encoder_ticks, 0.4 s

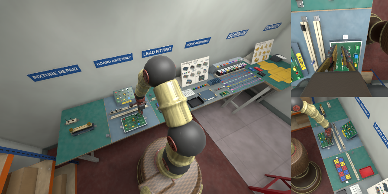R joints 1 10 39 105 0 25 92, 485 -6 893, 0 0 -100, -100 6 0, 18. Torso joints 261. Base. Camera 42 160 1745, 55 -26 -79, -43 -90 0
2060,2163,2493,3245,2052,2335,3093,18,261,0,0,2048

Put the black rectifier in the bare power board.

2118,2260,2447,3118,2041,2414,3045,18,261,0,0,2048
